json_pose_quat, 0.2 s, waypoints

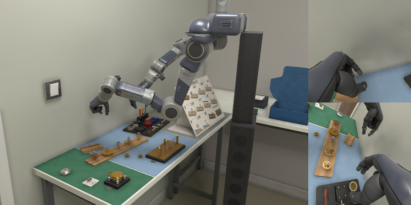R 439 -12 173, 0 0 -100, 69 72 0, 52, tips 15 13 124, 24 80 125, 6 80 125, -10 40 66, -22 39 59. L 567 174 172, -4 -42 -91, -100 10 0, 9, tips 15 -30 124, 15 -65 125, 6 -44 74, -10 -40 66, -21 -39 60. Base. Camera -159 1393 666, 33 -90 -30, -94 -35 2
{"right": {"position": [0.439, -0.012, 0.173], "rotation": [0.001, -0.371, -0.929, 0.000], "gripper": 0.052, "thumb": [0.015, 0.013, 0.124], "index": [0.024, 0.080, 0.125], "middle": [0.006, 0.080, 0.125], "ring": [-0.010, 0.040, 0.066], "little": [-0.022, 0.039, 0.059]}, "left": {"position": [0.567, 0.174, 0.172], "rotation": [0.160, 0.656, -0.723, 0.146], "gripper": 0.009, "thumb": [0.015, -0.030, 0.124], "index": [0.015, -0.065, 0.125], "middle": [0.006, -0.044, 0.074], "ring": [-0.010, -0.040, 0.066], "little": [-0.021, -0.039, 0.060]}, "base": [0.000, 0.000, 0.000]}

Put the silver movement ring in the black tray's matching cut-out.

{"done": true}
